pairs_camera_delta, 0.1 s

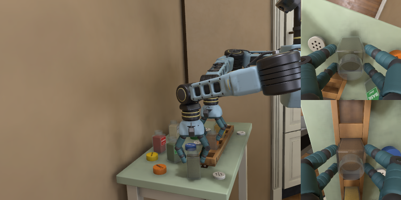R 255 148 1056, 7 98 16, -89 -1 45, 40, tips 19 -28 130, 19 29 131, -19 28 131, -19 -28 131. L 145 195 874, 8 98 16, -99 5 16, 43, tips 19 29 131, 19 -31 132, -19 -29 132, -19 30 132. Base. Camera 420, -7 -98 -17

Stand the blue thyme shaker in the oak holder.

R: position x=+0 y=+0 z=+0 grip=-15 thumb thumb_x=+0 thumb_y=+15 thumb_z=-3 index index_x=+0 index_y=-25 index_z=-9 middle middle_x=+0 middle_y=-25 middle_z=-9 ring ring_x=+0 ring_y=+25 ring_z=-9 | L: position x=+0 y=+0 z=+0 grip=-19 thumb thumb_x=+0 thumb_y=-11 thumb_z=-3 index index_x=+0 index_y=+16 index_z=-5 middle middle_x=+0 middle_y=+16 middle_z=-4 ring ring_x=+0 ring_y=-16 ring_z=-4 | base forward=+0 left=+0 turn_left=+0.0
